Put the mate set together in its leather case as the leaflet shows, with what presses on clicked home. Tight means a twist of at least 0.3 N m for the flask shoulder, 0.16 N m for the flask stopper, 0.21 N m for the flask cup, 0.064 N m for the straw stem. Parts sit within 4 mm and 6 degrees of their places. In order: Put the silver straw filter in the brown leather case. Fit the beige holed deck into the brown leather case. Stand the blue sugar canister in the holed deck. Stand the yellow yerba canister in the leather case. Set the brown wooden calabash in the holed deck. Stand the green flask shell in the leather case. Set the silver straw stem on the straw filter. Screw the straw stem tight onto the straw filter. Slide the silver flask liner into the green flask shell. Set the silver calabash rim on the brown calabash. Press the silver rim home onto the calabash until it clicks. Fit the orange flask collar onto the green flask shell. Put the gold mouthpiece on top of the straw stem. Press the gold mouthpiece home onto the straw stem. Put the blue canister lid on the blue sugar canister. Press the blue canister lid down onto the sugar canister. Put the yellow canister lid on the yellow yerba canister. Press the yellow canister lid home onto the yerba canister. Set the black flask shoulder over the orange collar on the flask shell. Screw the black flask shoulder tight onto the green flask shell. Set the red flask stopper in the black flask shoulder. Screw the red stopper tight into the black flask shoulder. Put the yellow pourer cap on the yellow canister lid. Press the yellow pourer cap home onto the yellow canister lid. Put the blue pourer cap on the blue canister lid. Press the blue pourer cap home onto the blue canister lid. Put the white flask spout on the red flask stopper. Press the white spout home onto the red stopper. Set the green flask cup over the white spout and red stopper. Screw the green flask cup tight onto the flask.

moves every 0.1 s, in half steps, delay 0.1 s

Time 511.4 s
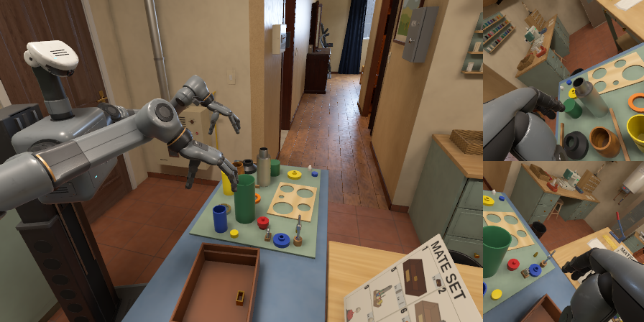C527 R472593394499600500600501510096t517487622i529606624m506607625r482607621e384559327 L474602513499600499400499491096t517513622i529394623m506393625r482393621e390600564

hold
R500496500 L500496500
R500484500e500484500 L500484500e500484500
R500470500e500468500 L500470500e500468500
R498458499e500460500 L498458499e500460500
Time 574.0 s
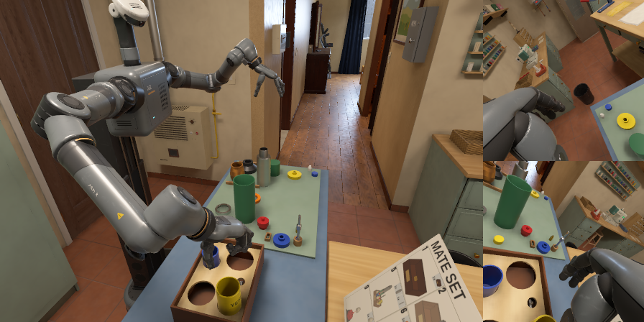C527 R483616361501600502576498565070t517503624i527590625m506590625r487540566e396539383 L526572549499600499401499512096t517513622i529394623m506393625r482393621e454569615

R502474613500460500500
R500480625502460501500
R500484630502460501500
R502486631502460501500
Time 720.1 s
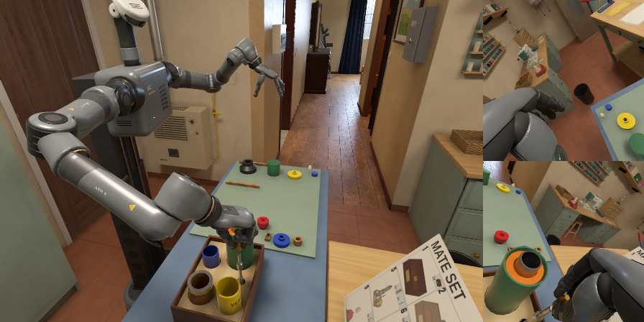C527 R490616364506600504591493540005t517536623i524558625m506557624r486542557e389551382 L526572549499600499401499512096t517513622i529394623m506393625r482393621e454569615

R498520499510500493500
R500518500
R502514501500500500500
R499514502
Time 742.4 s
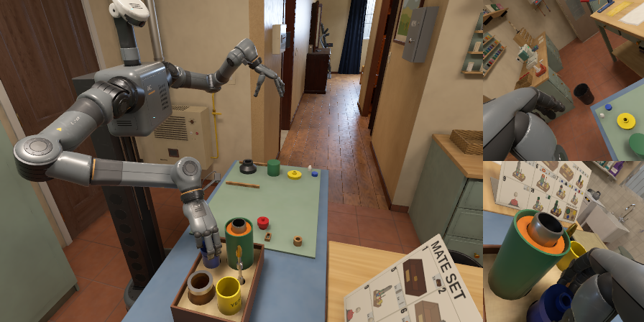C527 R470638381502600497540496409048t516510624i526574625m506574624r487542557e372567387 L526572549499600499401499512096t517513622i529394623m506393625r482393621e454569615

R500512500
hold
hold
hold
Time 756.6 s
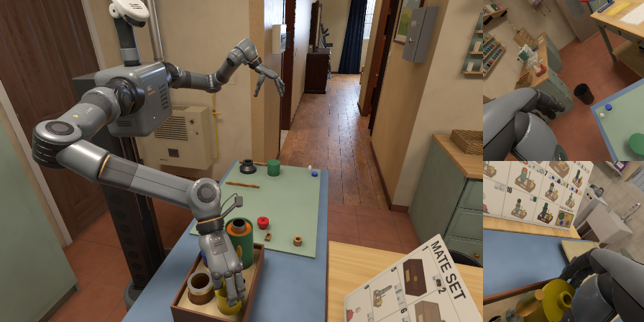C527 R484635349497600499540500408058t517509624i527583625m506583624r486542557e389556382 L526572549499600499401499512096t517513622i529394623m506393625r482393621e454569615

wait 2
Rt500511500i500495500m500494500
R500500500t501500500i500500501m500499500
Rt500499500i500501500m500501500
R498500499t500499500i500501500m500502500
Rt500499500i500502500m500502500
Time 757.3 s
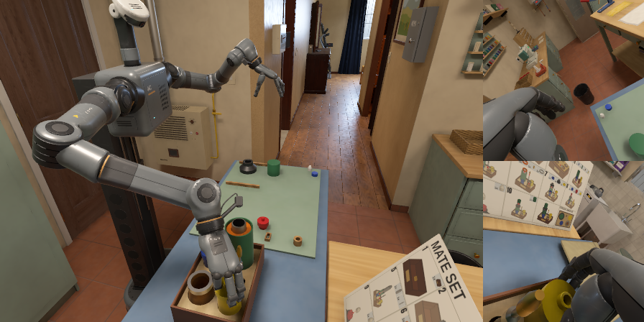C527 R484635349497600499540500408062t517506624i527585625m506585625r486542557e389556382 L526572549499600499401499512096t517513622i529394623m506393625r482393621e454569615

R500498500t500498500i500503500m500503500
R499486502499500497500t500495500i501507500m500506500r500499504
R499476502498500495500t500503500i500498500m500497500r500498510
R499476502498500495500t500510500i499491500m500489500
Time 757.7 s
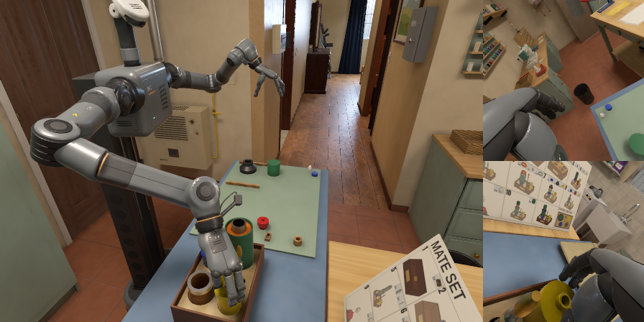C527 R484632349499600498540499408068t517504624i527589625m506589625r487541561e388554382 L526572549499600499401499512096t517513622i529394623m506393625r482393621e454569615

R500480500t500511500m500488500
R500488500t500511500i499490500m500488500
Rt500510500i500495500m500494500
R500502500t500502500i499494500m500496500
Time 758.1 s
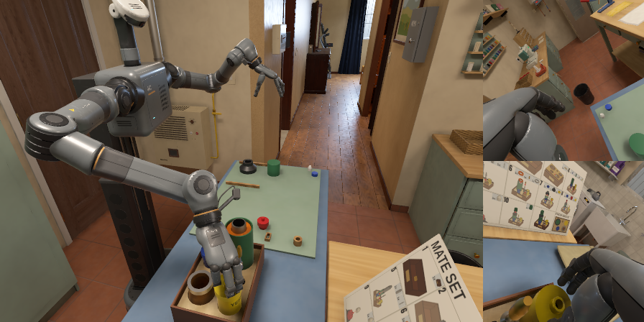C527 R484630349500600498540498409040t517518624i526576625m506574625r487540567e388551382 L526572549499600499401499512096t517513622i529394623m506393625r482393621e454569615

Rt500503500
R498502499i500497499m500498499
Rt501511498i500494499m500494498r500500498
R500502500t500502500i500498500m500499500r500499500
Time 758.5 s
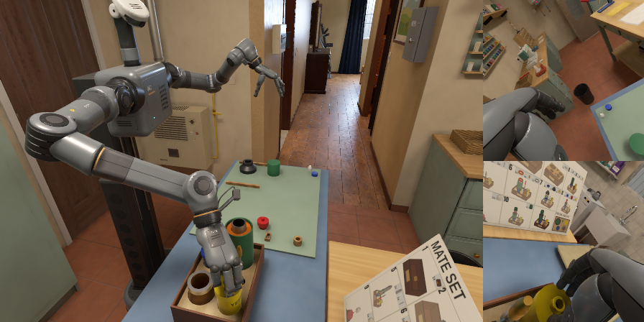C527 R484630349500600498540498408032t517522624i526571624m506570624r487540566e388552382 L526572549499600499401499512096t517513622i529394623m506393625r482393621e454569615

Ri500501500m500502501r500500501
Rr500500501
R500502500
R499508502
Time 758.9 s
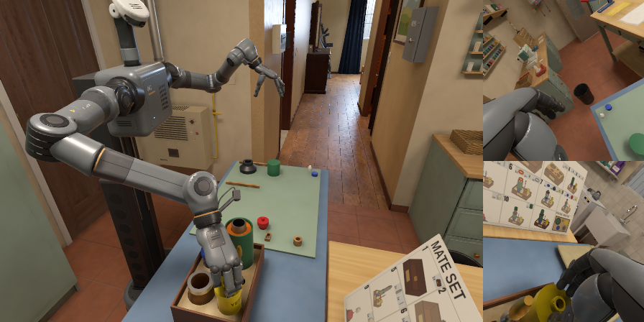C527 R484630349500600498540498408033t517522624i526572624m506572625r487540567e388552382 L526572549499600499401499512096t517513622i529394623m506393625r482393621e454569615

R499516502
R500526500
R498542499500500500500
R497554501
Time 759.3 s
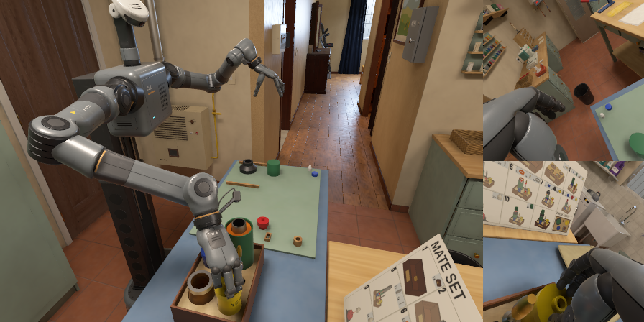C527 R484631349501600497540497409034t516521624i526572624m506572624r487540567e388554382 L525572550500600499401500512096t517513622i529394623m506393625r482393621e454569615

R496564498
Rt502499500
R495562496
R496542494t503498501
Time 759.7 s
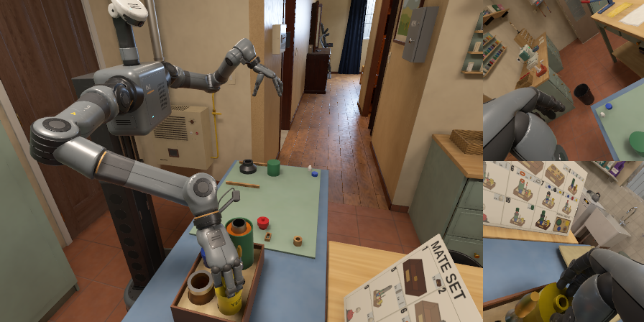C527 R484632350502600497541497409033t515523622i526572624m506572624r487540567e389556382 L524572551500600499401500512096t517513622i529394623m506393625r482393621e454569615

R495524496
R495520496t503508500i500495500m500495499r500500498
Rt503517497i499491498m500491497r500500497
R496520498t502499501i500501500m500501500r500500501
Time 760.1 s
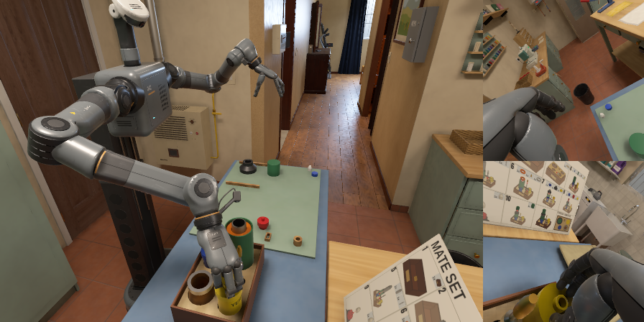C527 R484632350500600499541498409025t516526622i525567624m506567623r487540565e388554382 L525572549499600499401499512096t517513622i529394623m506393625r482393621e454570615

Rt501495502r500500502
R501518494t501491502i501507501m500507502 L504498495
R498508495t501490502 L504484502
R496494498t502492501m500503500e501478498 L502472519500504500500
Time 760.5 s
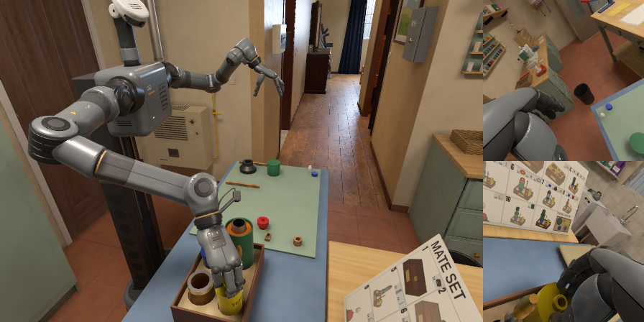C527 R484631349500600498540498409035t517522624i526573624m506573625r487540567e388554382 L525571550499600499401499512096t517513622i529394623m506393625r482393621e454569616

R498474499t501492500e499466497 L510474555500520500500
R501452503t500497500 L520484591500538500500
R500432513t499502499 L524498607500544500500
R504424526498496499500t499500499i500504500m500503500 L522512602500540500500
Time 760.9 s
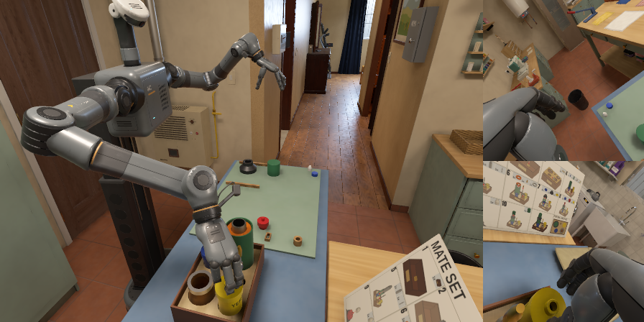C527 R484622350500600498540498408043t517516624i526574625m506575625r487540567e388544382 L529567567499600499406499535096t517513622i529394623m506393625r482393621e447567622

R510432540500484500500t500494500i501509500m500509500 L517524565500526500500
R516448556502468501500t500489500i501513500m500512500 L508528526
R523466576502448501500 L503518503
R526480597502434501500m500505500
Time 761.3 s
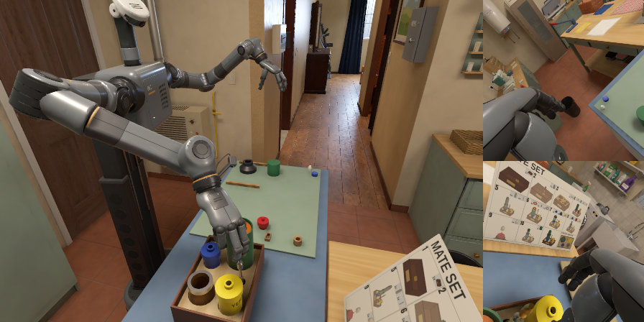C527 R487611360501600497556497417060t517509624i527585625m506585625r487540567e388529385 L532572576499600499411500545096t517513622i529394623m506393625r482393621e443569624

R528490614501428503500
R532494622500426500500 L499500502
R533498625502426501500
R534498623502428501500e485588465
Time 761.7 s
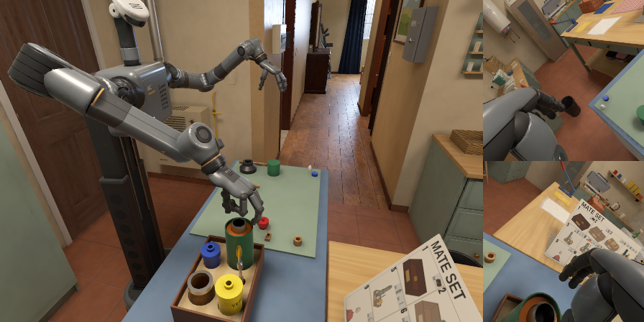C527 R494609390500600498594499465066t517506624i527588625m506588625r487540567e390520389 L532572576499600499411500545096t517513622i529394623m506393625r482393621e443569624

R531500620503428499500e484632458
R531500624503426499500 L499500497
R526502626502426501500
R523502629502426501500
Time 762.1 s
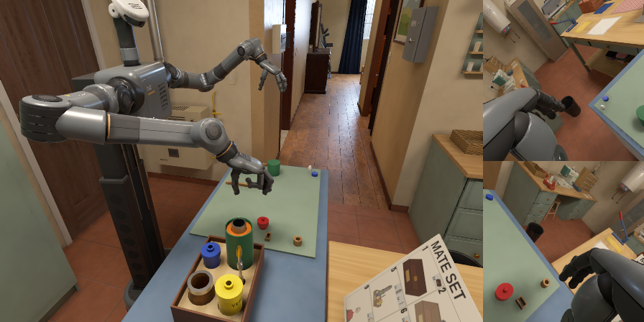C527 R500608413501600500599499513066t517506624i527588625m506588625r487540567e390541383 L531572575499600500411500545096t517513622i529394623m506393625r482393621e443569624

R519506627500428500500
R515508626500428500500
R512512624500428500500
R507512624500430500500
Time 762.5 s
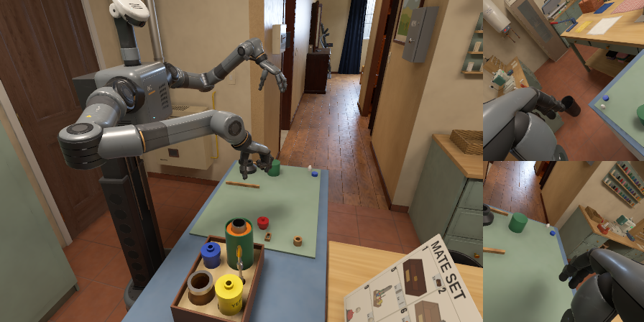C527 R504610445501600501572499569066t517506624i527588625m506588625r487540567e408562385 L532572576499600500411500545096t517513622i529394623m506393625r482393621e443569624

R503514624500430500500
R500516625500430500500
R498518626500432500500
R494518625500432500500
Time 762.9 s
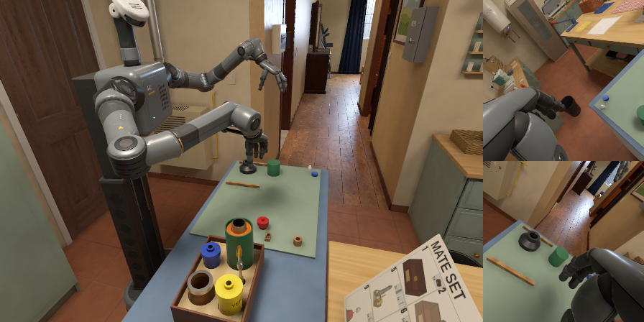C527 R504614472500600501527500596066t517506624i527588625m506588625r487540567e429573396 L532572576499600500411500545096t517513622i529394623m506393625r482393621e443569624

R490520623501430498500
R488522624501430498500
R487522626500432500500
R487524626500432500500
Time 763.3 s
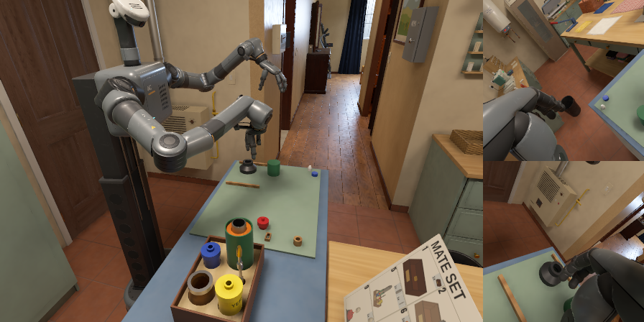C527 R502618500500600501473499596066t517506624i527588625m506588625r487540567e448577417 L532572575499600500411499545096t517513622i529394623m506393625r482393621e443569624

R487526621500432500500
R486528617501432498500
R488536600501434498500
R490546581500444500500
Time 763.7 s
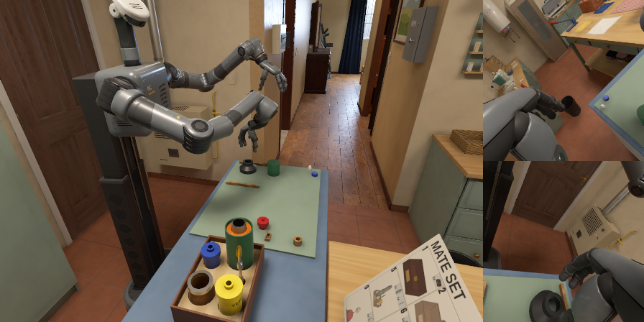C527 R500625525499600500429499570066t517506624i527588625m506588625r487540567e461576446 L532572576499600500411499545096t517513622i529394623m506393625r482393621e443569624

R492556560500468500500
R497564540501490498500
R500558520e493508534
R499544508
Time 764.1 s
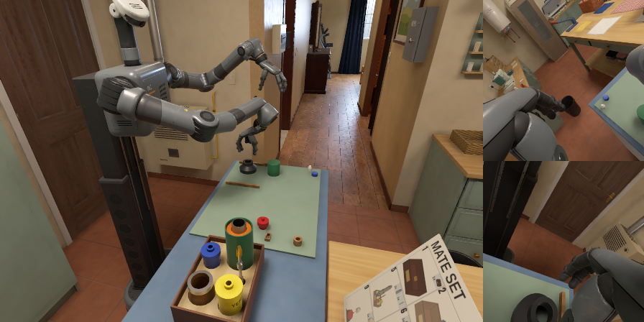C527 R499638535499600500419499559066t517506624i527588625m506588625r487540567e461576462 L532572576499600499411500545096t517513622i529394623m506393625r482393621e443569624

R499522502
hold
hold
R501516498502500501500
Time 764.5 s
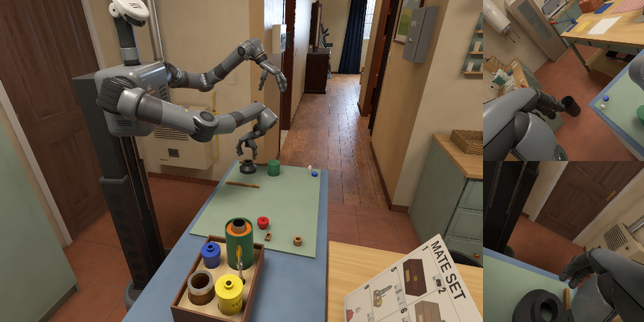C527 R499641535500600500419499559066t517506624i527588625m506588625r487540567e460577463 L532572576499600499411500545096t517513622i529394623m506393625r482393621e443569624

R502532495504500502500t500504500i500497500m500497500
R502534496504500502500t500506500i499495500m500495500
R501530498i499495500m500495500
R500522500t500505500i500495500m500495500
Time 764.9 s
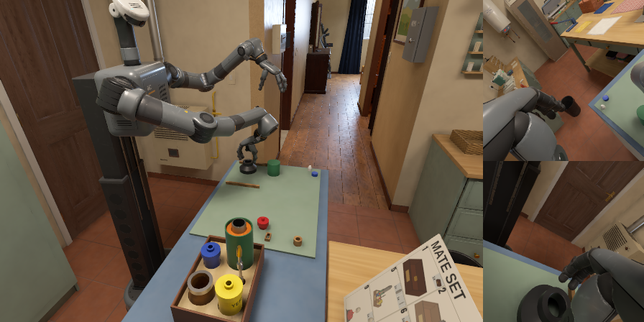C527 R499648535498600503419497559057t517511624i527584625m506584625r487540567e459579466 L532572576499600499411500545096t517513622i529394623m506393625r482393621e443569624

R500514500t500504500i500495500m500495500
Rt500504500i500495500m500495500
Rt500504500i500495500m500495500
Rt500504500i500495500m500495500
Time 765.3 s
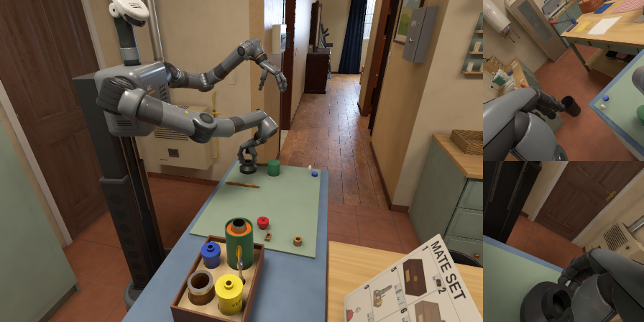C527 R499650535498600502419497559047t517514624i526578625m506578625r487540567e458580467 L532572576499600499411500545096t517513622i529394623m506393625r482393621e443569624

Rt500501500i500499500m500499500
Rt500509499i500497500m500497499r500500498
Rt501519497i499493499m500493498r500500497
R500496500t502524495i499489498m500489497r500500497
R500478500r500500497
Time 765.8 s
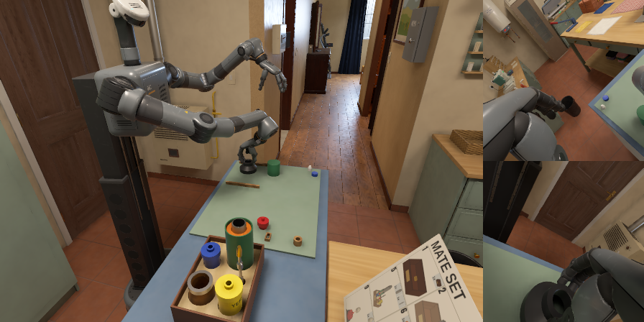C527 R499650535498600502419497559044t517517623i526577625m506577625r487540564e458580467 L532572576499600499411500545096t517513622i529394623m506393625r482393621e443569624

R501452498t502524495i499486498m500487497r500500497
R501422498r500500497
R498400499r500500497e519470463
R498390499e520462470
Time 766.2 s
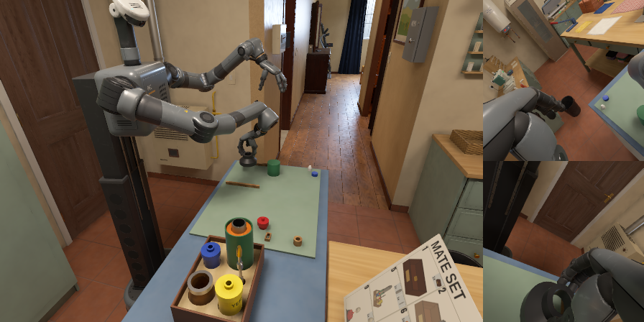C527 R499634535499600502419498559043t517517623i526576625m506576625r487540560e461576460 L532572576499600499411500545096t517513622i529394623m506393625r482393621e443569624

R500392500r500501497e516462479
R500412500e512468488
R500440500
R500470500r500501499
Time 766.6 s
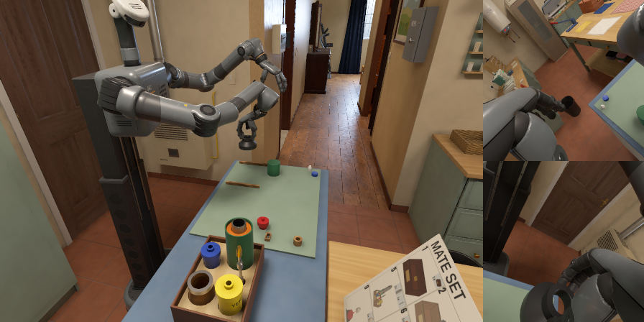C527 R499615535499600502419498559043t517517623i526576625m506576625r487541558e464569457 L532572576499600499411500545096t517513622i529394623m506393625r482393621e443569624

hold
R500498500
hold
hold
B500500494
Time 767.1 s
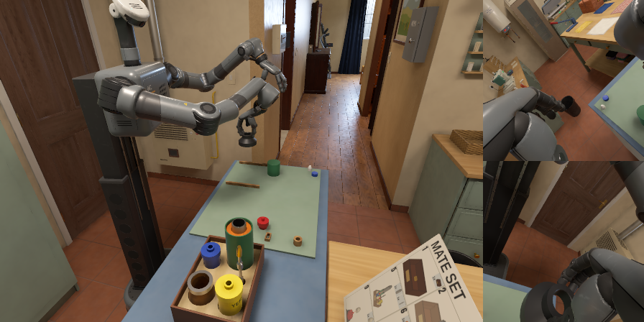C527 R499613535498600502419497559043t517517623i526576625m506576625r487542557e464568457 L532572576499600499411500545096t517513622i529394623m506393625r482393621e443569624

B500500483
B500500469
R501500494 L501500494 B500500457
L502500490 B500500447
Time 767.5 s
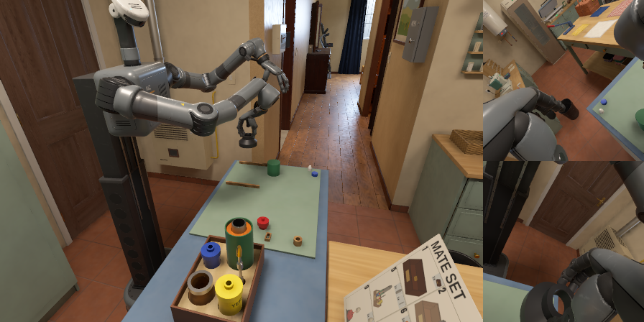C527 R500613530499600502422498562043t517517623i526576625m506576625r487542557e462568453 L534572569499600499413500549096t517513622i529394623m506393625r482393621e448569621

R501500494 B500500439
B500500433
B500500429
L498498499 B500500425
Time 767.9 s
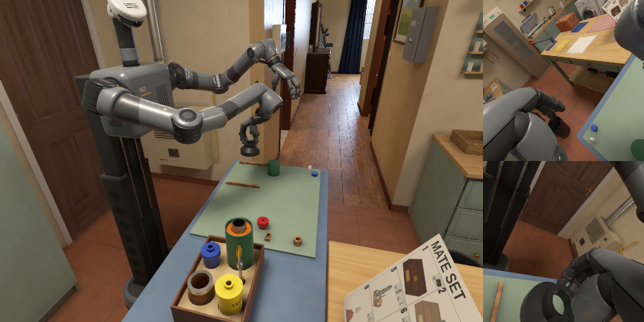C527 R501614503499600503437497577043t517517623i526576625m506576625r487542557e445568435 L543572535499600500425500566096t517513622i529394623m506393625r482393621e472569601

B500500424
B500500424
B500500427
B500500432
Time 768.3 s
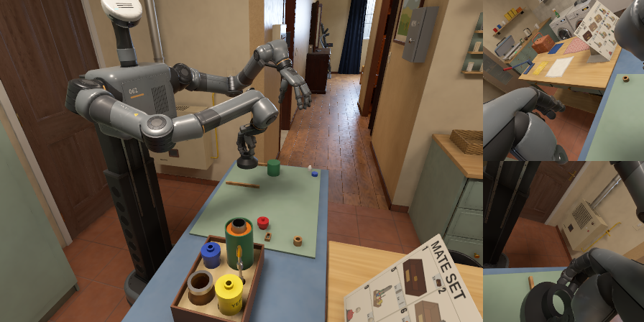C527 R496614475500600503456497590043t517517623i526576625m506576625r487542557e426568422 L544572496499600500442499582096t517513622i529394623m506393625r482393621e490569578

B499500440
B499500449
L499500506 B500500458
B500500469
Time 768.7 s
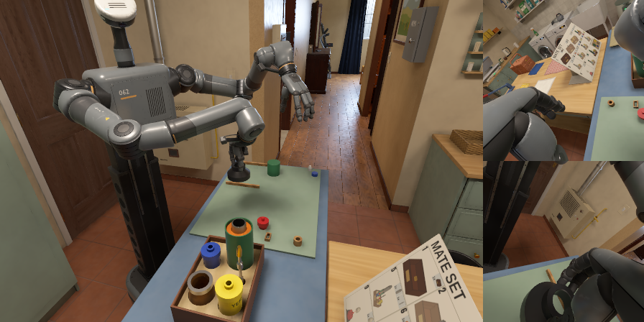C527 R487613455500600503473497596043t517517623i526576625m506576625r487542557e410568415 L538572467499600500458499591096t517513622i529394623m506393625r482393621e499569559

B500500481
R501500503
R502500505 L502498505
hold
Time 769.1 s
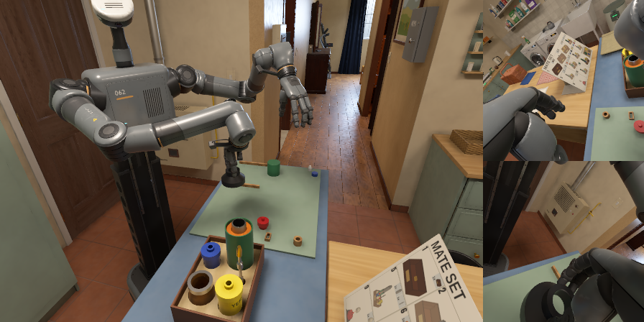C527 R484614450500600503478497597043t517517623i526576625m506576625r487542557e407568414 L536572459499600500462499593096t517513622i529394623m506393625r482393621e500569555

hold
Rt503524495r500501499 L498500499
hold
hold
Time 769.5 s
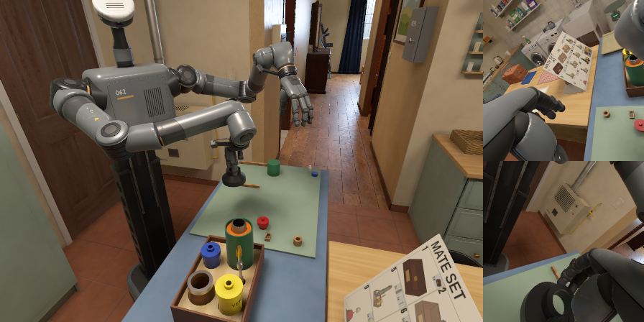C527 R485614451500600503477497597043t517517623i526576625m506576625r486542557e407568415 L536572461499600500462500592096t517513622i529394623m506393625r482393621e500569555

hold
hold
hold
Lr500502500
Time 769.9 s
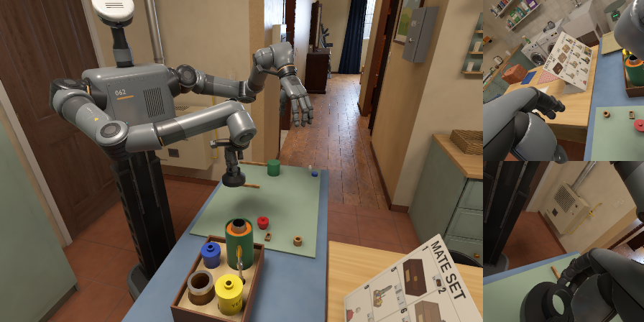C527 R485614451500600503477497597043t517517624i526576625m506576625r486543556e407568415 L536572461499600500462500592096t517513622i529394623m506393625r482393621e500569555

Lr502520501
Lr504551488
Lr505561459
Lr503541450
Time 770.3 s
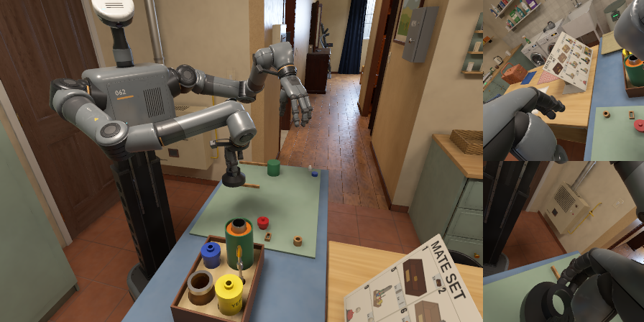C527 R485614451500600503477497597043t517517624i526576625m506576625r486543556e407568415 L536572460499600500462500592096t517513622i529394623m506393625r486433615e500569555

hold
hold
Lr500500494
R500496500 L498498499r500499496
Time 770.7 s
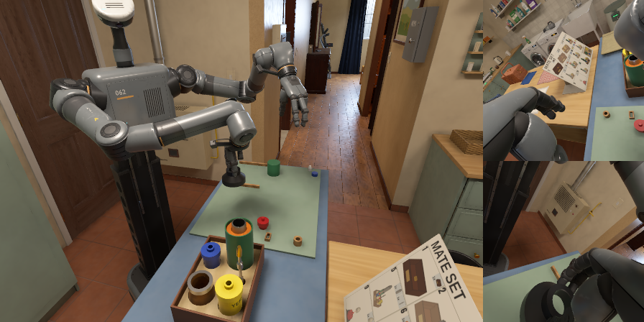C527 R485614451500600503477497597043t517517624i526576625m506576625r486543556e407568415 L536572460499600500462500592096t517513622i529394623m506393625r487460571e500569555

R500484496 L495490496
R500470485500502500500 L492486488499498502500
R502460461500516500500 L483502470492490514500
R504460434499530502500 L472528450481482527500
